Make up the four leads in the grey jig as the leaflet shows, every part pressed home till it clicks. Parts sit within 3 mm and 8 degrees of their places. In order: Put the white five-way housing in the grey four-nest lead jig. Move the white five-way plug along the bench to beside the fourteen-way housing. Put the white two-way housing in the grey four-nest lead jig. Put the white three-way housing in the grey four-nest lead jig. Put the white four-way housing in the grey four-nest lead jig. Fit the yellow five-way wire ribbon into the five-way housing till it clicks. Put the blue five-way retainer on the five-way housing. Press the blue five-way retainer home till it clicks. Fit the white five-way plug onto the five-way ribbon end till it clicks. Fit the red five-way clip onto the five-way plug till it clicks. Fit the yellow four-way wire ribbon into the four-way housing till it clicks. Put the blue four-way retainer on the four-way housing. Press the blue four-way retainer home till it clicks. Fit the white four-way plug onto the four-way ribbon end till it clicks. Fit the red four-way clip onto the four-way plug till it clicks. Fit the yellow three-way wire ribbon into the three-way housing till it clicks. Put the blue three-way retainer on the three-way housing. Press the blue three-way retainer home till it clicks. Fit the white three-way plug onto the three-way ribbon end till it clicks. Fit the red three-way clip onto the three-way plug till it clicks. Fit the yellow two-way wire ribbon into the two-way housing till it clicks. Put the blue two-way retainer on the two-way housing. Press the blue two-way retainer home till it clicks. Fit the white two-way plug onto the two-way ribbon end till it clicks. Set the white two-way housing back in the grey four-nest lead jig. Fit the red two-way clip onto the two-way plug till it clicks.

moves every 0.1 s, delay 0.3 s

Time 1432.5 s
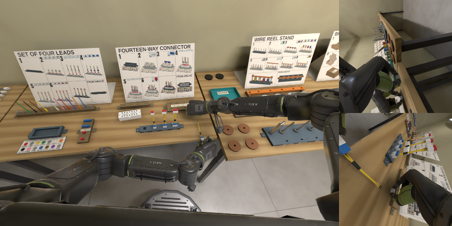C553 R530650363498583555400498499003t515534624i516559625m507544568r490541560l479540555e599563298 L540649320497553585400503495002t516465624i516442625m507455563r489457556l478458551e442617284 E503553

R502498500490513507500t501508498i501492498m500500499r500500499l500501499
R502497501490513507500t501512497i501489497m500501498r500501498l500501498
R502498501489513507500t501510497i501490497m500500497r500501497
R501498501489513507500t501508497i502491497m500500497l500501498
R501498500490513507500t500506498i501493498m500501498r500501498
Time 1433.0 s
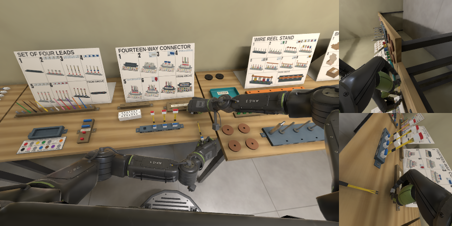C553 R531649363497592539403487523002t516534624i516559625m507544567r490541560l479540554e598561298 L540649320497553585400503495002t516465624i516442625m507455563r489457556l478458551e442617284 E503553

R502498500490512507500t500504499i500495498
R502498501490512507500i500496499m500500501r500500501l500500501
R502499501490513507500m500499502
R501499500490513507500t501506499l501499501
R502499500490513507500t501505499l501499501
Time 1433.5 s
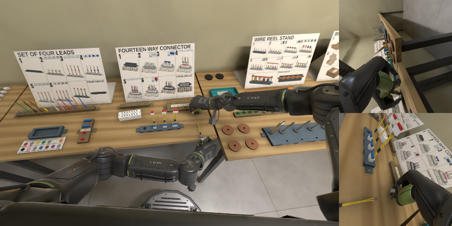C553 R532649363491597521414482548003t515534624i516559625m507545564r490543557l478542552e597560299 L540649320497553585400503495002t516465624i516442625m507455563r489457556l478458551e442617284 E503553

R502498501490513507500t501503499m499500501r500499501
R503498501490512507500t500502499i500497499m499500502r500499502l500500502
R503499500490512507500m500500503r500499502l500499502
R503499500490513507500t500502500i500498499m500500503r500499502l500499502
R502498501490513507500t500503499i500496499
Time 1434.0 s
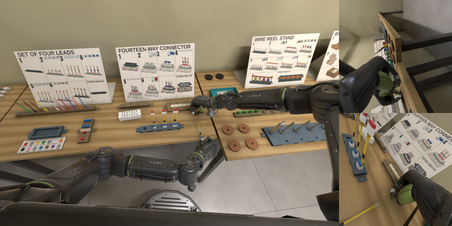C553 R533649364481598505432483571002t516534624i516559626m507544566r490542559l479541553e597559299 L540649320497553585400503495002t516465624i516442625m507455563r489457556l478458551e442617284 E503553

R502498501490513507500t500505499i501495499 Li501508498
R502499500490513507500m500500499r499501499l500501499
R502500499490512506500m500500498
R502501499492509505500 Lt500493498
R501502500495506504500t500503499i500497499m500500501 Lt500494499i501507498
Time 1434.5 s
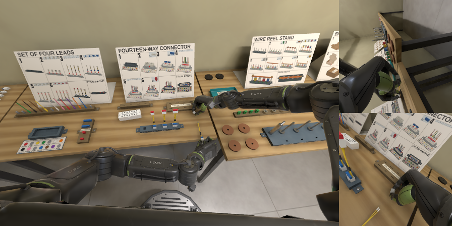C553 R535649364467594492453491588003t515534624i516559625m506544569r490541561l478540556e596558300 L540649320497553585400503495002t516465624i516442625m507455563r489457556l478458551e442617284 E503553

R500504499t501502499i500498499r500500501l501499501 Lt500495499i501506498m499501501r500500501l501500501
R499505499499501500500m500500502r500499502 Lt501495499i501505499r500501502
Rt500502500i500498500m500500502l501499502 Lt501496499i501503499m500501503l501501502
Rt500505499i500495499 Lt500497499i500503499m500500503r500501503l500501502
Rt500508498i501492497m500500498r500501498l500501499 Lt500498499i500502499m500500504r500501503l500501503
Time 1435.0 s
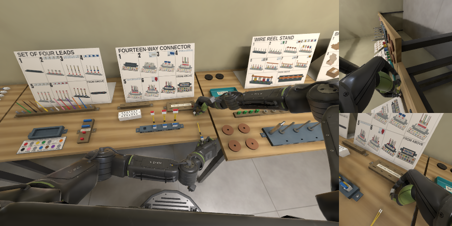C553 R535651364458589486467499594003t515533624i516559625m506544569r490541560l478540555e596559300 L540649320497553585400503495002t515465624i516442626m507455563r490457556l478458551e442617284 E503553

Rt501506499i501494498m500500497l500501498 Lt500499499m500500504r500501503
Ri501496499 Lr500501503l501501502
Rt500505499 Lt501495499i501506499r500500501
R499499499t500503499i500497499m500500501 Lt501490498i502509497m500500498r500499499l501500499
R499500499i500497499m500500502r500500501l501500501 Lt501488497i502511496m500500497r500500497l500499498
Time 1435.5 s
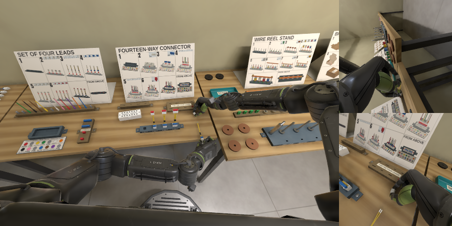C553 R535651364458589485467500594002t515534624i516558625m506544568r490541561l478540555e595559300 L540649320497553585400503495003t515466624i516441626m506456568r490459561l478460555e442617284 E503553

R499501499t500502499r500499502l501499502 Lt501490497i501510497m500500497r500500497
R499502499i500498500m500500502r500499503 Lt500493498i500507498m500500497r500499497l500499498
Rt500502500m500500502l500500502 Lt501494498i501506498m500500497r500499498l500499498
Rm500500502 Lt500496499i501505498m500500499
Rm500500502r500500501l500500501 Lt500496499i500504499m500500501r500500501l501500501
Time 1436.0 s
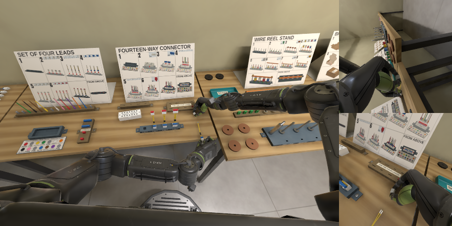C553 R535652364458590486467500594003t515534624i516559626m507544569r490541561l479540555e595560300 L540649320497553585400503495001t516465624i516442625m507456567r490459560l478460554e442617284 E503553

Rr500500501 Lt500497499i500503499m500500503r500500502l501501502
Lt501495499i501504499
Ri500498499r500500501l500500501 Lt501496499r500501502
Lm500500501l500500501
Rm500500501 Li500504499
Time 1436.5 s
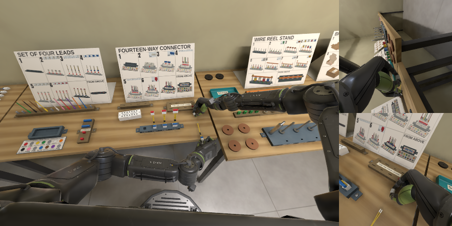C553 R535652364458590486467500594003t515534625i515560626m507544572r490540564l479539558e595560300 L540649320497553585400503495002t515466624i516441626m507456566r490458559l479459553e442617284 E503553

Lt500497499m500500501
Rt500501500i500499500
Lm500500501r500500501l501501501
Rt500499500i500501500m500500499 Li500503499
Rt500496500i500503500 Lm500500501
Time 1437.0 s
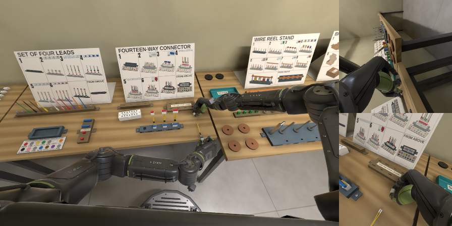C553 R535652364458590485467500594003t515534625i516560626m507544573r490541565l478539559e595560300 L540649320497553585400503495002t516466624i516442626m507456568r490459561l478460555e442617284 E503553

Rt500495500i500504500
Lt500496499i500504499
Lt501495499i501505499m500500499r500500499
Ll500499499
hold
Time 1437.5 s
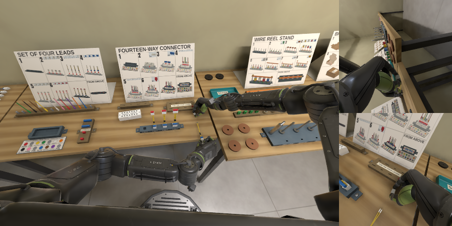C553 R535652364458590485467500594007t516531625i516563626m507544572r490541565l478539559e595560300 L540649320497553585400503495002t516466624i516441626m507456570r490459562l479461556e442617284 E503553

Lt500497499i500504499
Li500503499
Rt500498500 Lt500498499m500500501r500500501l500501501
Lt500498500i500502499m499500502r500500502l500501502
hold
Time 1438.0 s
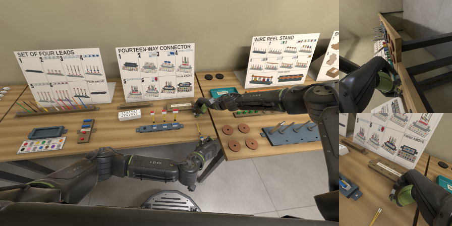C553 R535652364458589485467500594009t516529625i515564626m507544572r490541565l478539559e595560300 L540649320497553585400503495002t516466624i516442626m507456569r490459561l479460555e442617284 E503553

Rt499499500 Lt500497499
Li500503499
Rt499500500
Lt500496499i501504499
Lt500493498i501507498m500500499r500500499l501499499
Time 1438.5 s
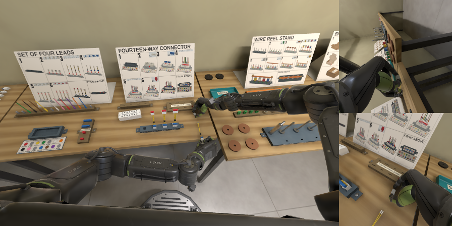C553 R535652364458589485467500594011t516528625i515564626m507544572r490541565l478539559e595560300 L540649320497553585400503495003t516466624i516441626m506456571r490459563l478461557e442617284 E503553

Lt500491498i501508498m500500497r500500497l501499498
R499495499
R499491499 Lt501492498m500500497r500500497l500500498
R499488499502498500500t500501500m500500501 Lt501494499i501506498m500500497l500500498
R499488499503496499500t500502500i499499500r500500501l500500501 Lt501496499i501505498m500500498r500499498
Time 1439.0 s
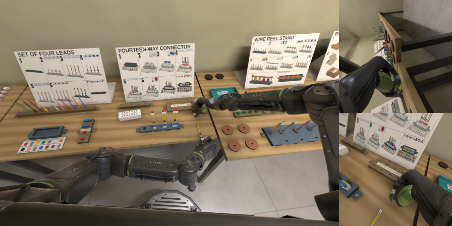C553 R535652364458589485467500594011t515528625i515564626m507544572r490541565l478539559e595560300 L540649320497553585400503495002t515466624i516442626m506456569r490459562l479460556e442617284 E503553

R499490499505492498500m500500501 Lt501497499i501503499m500500501r500499500l500500501
R499493499507489497500i500499499m500500501l501500501 Li500502499r500500502
R499495498509487496500 Lt500497499m500501503r500500503l500500502
R499496498510486496500 Lm500501503l500501502
R499496497509486497500 Lt500496499i501505499
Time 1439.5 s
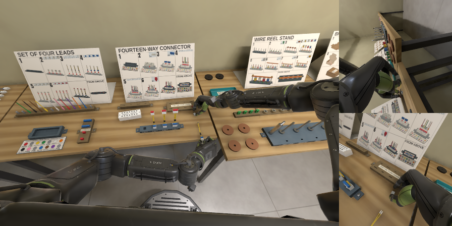C553 R535648364460591487461496592009t515530625i515564626m507544573r490540565l478539559e597557300 L540649320497553585400503495002t516466625i516442626m506456566r490459559l479460554e442617284 E503553

R499495498509486497500 Lt501494498i501506498m500499500l501500500
R499496498509486497500 Lt501493498i501507498m500499498r499500498l501499498
R499496498509486496500 Lt501494498i501506498m500500497
R499495498509487496500
R499496498508488497500 Lt500493498i501507498m500500498r500499498l500500499
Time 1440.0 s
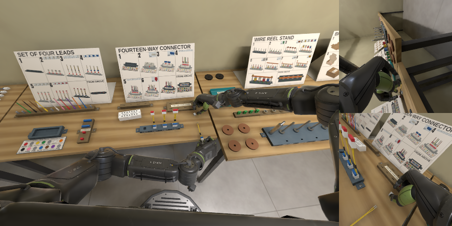C553 R536646363469595494438484577008t515530625i515563625m507544574r490541566l479539560e599560297 L540649320497553585400503495002t516466624i516442626m506456570r490459562l478460556e442617284 E503553

R499497498506491498500 Lm500499498l500499498
R500497498505493499500 Lt501492498i501508498m500499498r500499498
R499497499503496499500 Lm500500498
Lt501493498i501507498
Lt501494499i501506498
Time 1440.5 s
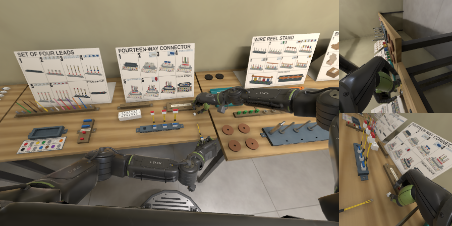C553 R536645363475597503421478557008t515530625i515563625m507544574r490541566l479539560e601562296 L540649320497553585400503495002t515466624i516442625m506455566r490458558l478459553e442617284 E503553

Lt500496499i500504499m500500501r500500501l500501501
Lt500497499i500503499m500500503r500501502
Lt500497499i500502499m500501504r500501503l501501502
Ri500501500 Lm500501504r500501503l501501503
Rt515507499i499512502m499499504r500500501 Lr500501503
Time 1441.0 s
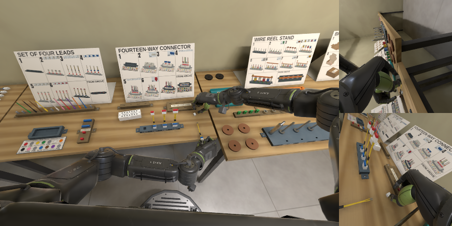C553 R536644363475597504419477555008t515530625i515563625m507544574r490541566l479539560e601562296 L540649320497553585400503495002t516466624i516442626m506456565r490458558l478459553e442617284 E503553

Rt539523491i499537498m498509530r500498515l500499506 Lm500500502l500500502
Rt548541476i506563484m496551551r497523547l497506528
Rt534552462i508560476m496596531r492574548l487539543
Rt503554456i509540476m500594498r493604511l479576522
Rt490535471i507517486l482571499
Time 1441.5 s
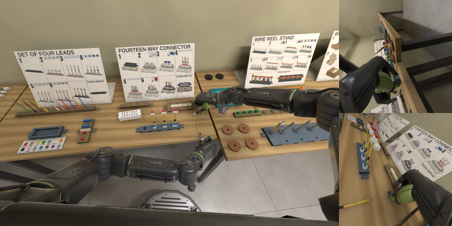C553 R536644363475597504419477555008t533538624i515578627m506543584r490539570l479539561e601562296 L540649320497553585400503495002t515466624i516442626m506457570r490459562l479460556e442617284 E503553

Rt491513490i504504497m502517487r500525487l494534490
Rt500497503i499493507m500500499r500501499l499509494
Rt498485511i492462525m499457518r501474515l501495503
Rt488472513i491430526m500411503r504432511l508462511
Rt475461508i495426515m502407466r507409476l517429491
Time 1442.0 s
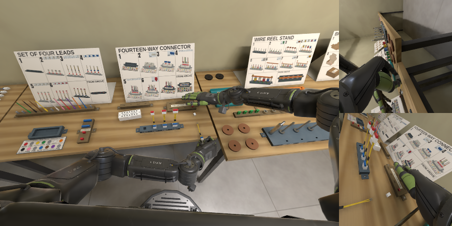C553 R536644363475597504419477555028t560602575i526641601m504648607r483638604l458613594e601562296 L540649320497553585400503495002t515466624i516441626m506457570r490460563l478460557e442617284 E503553

Rt467460496i499446501m503444454r506433450l517436466
Rt475470493i501473496r503473457l519470458
Rt486484494i500490498r501496482l507495478
Rt494496495i501495499m500499494r500499494l501499492
R499500499t498498498i500498499m500500495r500500495l500501496 Lt501496499i501504499m500500501r500500501
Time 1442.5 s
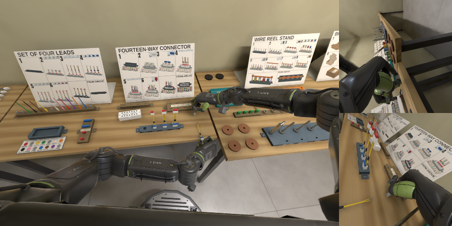C553 R536644363475597504419477555000t531556586i517554626m506545583r490541578l477540576e601562296 L540649320497553585400503495002t515466624i516441626m506457570r490460563l478460557e442617284 E503553

R499504499t499498499i500498500r500501497l499500497 Lt501493498i501507498m500500499r500499499l501500499
R499508498 Lm500500497r500499497l500500498
R499510498
R499510499 Lm500500497r500500497l500499498
Ri500499500 Lm500500497r500499498l501499498
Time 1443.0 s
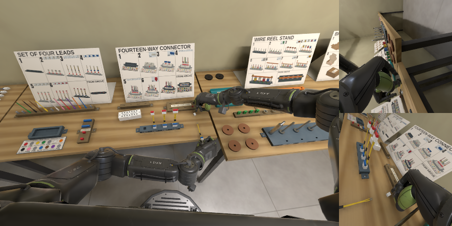C553 R536645363475597504419477555000t522545580i517547624m506544575r490540566l478539560e601563296 L540649320497553585400503495002t516466624i516442626m506457571r490459563l479460557e442617284 E503553

R499501499 Lm500499498
Ri500501500
Ri500501500
hold
Ri500502501
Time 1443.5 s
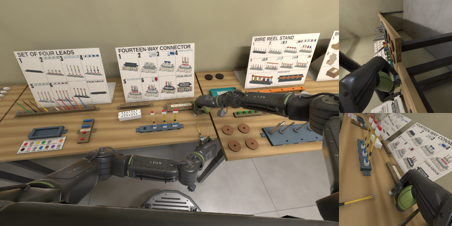C553 R536650363475597504419477555000t521544580i517547624m506544575r490540566l477538560e600566296 L540649320497553585400503495002t516466624i516442625m506456566r490458559l479459553e442617284 E503553

Ri500502501
hold
hold
R498500500
R497502500
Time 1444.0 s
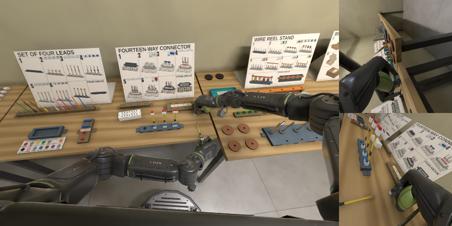C553 R536650363475597504419477555000t521544580i518547624m506544575r490540566l477538560e600566296 L540649320497553585400503495002t516466624i516442625m506455566r490458559l479459553e442617284 E503553

R497503500
R498502499
hold
R499499499
hold
hold
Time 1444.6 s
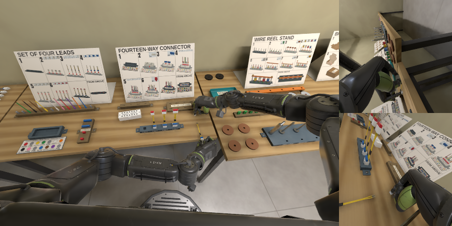C553 R535651363475597504419477555000t521544580i518548625m506544575r490540566l477538560e599568296 L540649320497553585400503495002t516466624i516442625m506455566r490458559l479459553e442617284 E503553

hold
R499499500500501500500
R499499502500502500500
R499499503500503500500
R499499503500504500500
R499499503500504500500i499501500
R499499503500504500500
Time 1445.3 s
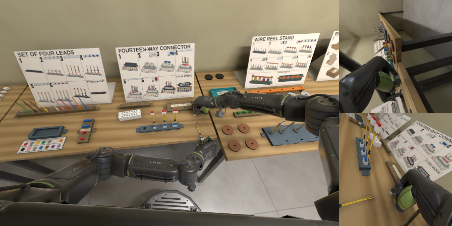C553 R535651364475597504421477556000t521544580i518548624m506544575r490540566l477538560e599568297 L540649320497553585400503495002t516466624i516442625m506455566r490458559l479459553e442617284 E503553

R499499503501504500500
R499499503501504500500i500502501
R499499503500505500500i500502501
R498499503500504500500
R498499503500504499500
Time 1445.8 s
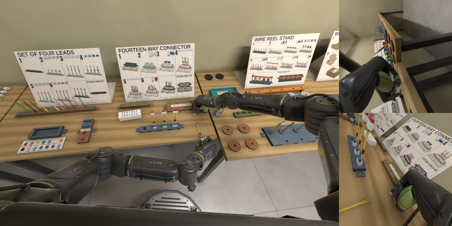C553 R535651366475597506425477562000t521544580i518546624m506544575r490540566l477538560e598568297 L540649320497553585400503495002t516466624i516442625m506455566r490458559l479459553e442617284 E503553

R499499503500504499500
R499499502i499501500
hold
hold
hold
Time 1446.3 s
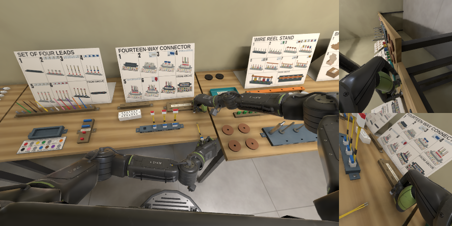C553 R535651369476597508430477568000t521544580i518547624m506544575r490540566l477538560e597567298 L540649320497553585400503495002t516466624i516442625m506455566r490458559l479459553e442617284 E503553

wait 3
Ri499503501
R499499500500501500500
R499499501500502500500
R498499502500502500500
R498499502500502500500i500502501
R499499502500503500500
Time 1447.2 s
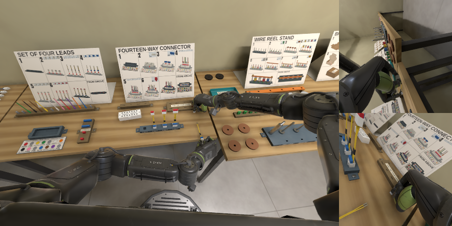C553 R535651369476597508431477569000t521544580i517547624m506544575r490540566l477538560e597567298 L540649320497553585400503495002t516466624i516442625m506455566r490458559l479459553e442617284 E503553

hold
R499500500
R499500500500501500500
hold
hold
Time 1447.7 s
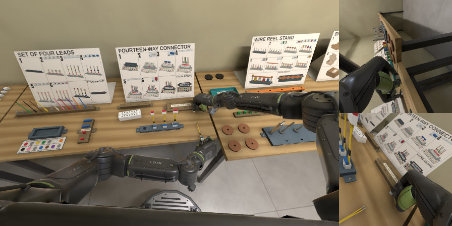C553 R535651370476597509433477571000t521544580i517548625m506544575r490540566l477538560e597566298 L540649320497553585400503495002t516466624i516442625m506455566r490458559l479459553e442617284 E503553

Ri499501500
hold
Ri499500500
Ri499501501
Ri499500500
Ri499503501
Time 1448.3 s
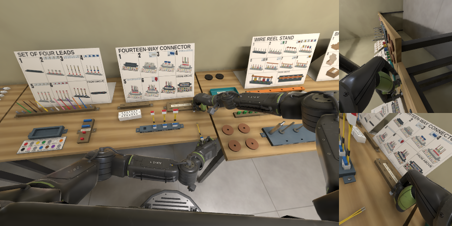C553 R535651371476597509434477572000t521544580i517547624m506544575r490540566l477538560e596566299 L540649320497553585400503495002t516466624i516442625m506455566r490458559l479459553e442617284 E503553

R499499499
R499498499
R499497499
hold
Lt499494498
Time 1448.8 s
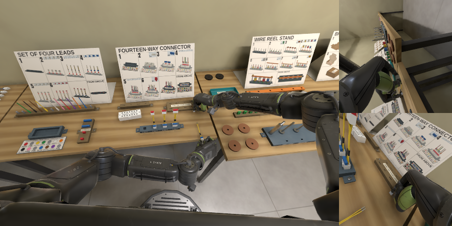C553 R535651370476597509434477572000t521544580i517548624m506544575r490540566l477538560e596566299 L540649320497553585400503495002t516466624i516442625m506455566r490458559l479459553e442617284 E503553

R500498497
R501498495
R501499496i500499500
Lt501493498i501507498
R499500499 Lm500500499r500500499
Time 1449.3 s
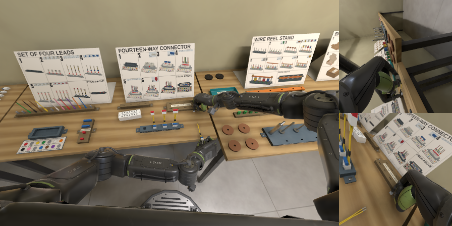C553 R535651370476597509434477572000t521544580i517550625m506544575r490540566l477538560e597566298 L540649320497553585400503495002t515466624i516442625m506455566r490458559l479459553e442617284 E503553

R499500499 Ll500500499
R499500499
R499500499i500499500 Lt501493499i501506498
Lt501494499
R499500500 Lm500500501l500500501
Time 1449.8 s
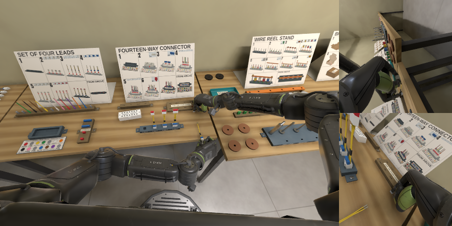C553 R535651369476597509434477572000t521544580i517548625m506544575r490540566l477538560e598566298 L540649320497553585400503495002t515466624i516442626m507455565r490458558l479459552e442617284 E503553

Lt501495499i500505499r500500501
R499500499 Lt501496499i500503499m500501502r500500502l500500502
Ri500502501 Lt501497499m500501502r500501502l501501502
Li500502499m500501503r500501503l501501502
Lt500498499m500500503l500501502
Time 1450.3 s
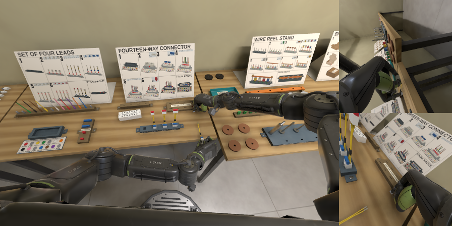C553 R535651370476597509434477572000t521544580i517546624m506544575r490540566l477538560e597566298 L540649320497553585400503495002t515466624i516442626m507456566r490458559l478459553e442617284 E503553

Lm500500503r500500502
Lt501495499i501505499m500500501l500500501
Lt501493498i501507498m500500499r500500499l501500499
Ri499502500 L499499501t501490497i502510497m500500497r499499498l501499498
L498500506501500500500t502484495i503516494m500500497r500500497e500496505
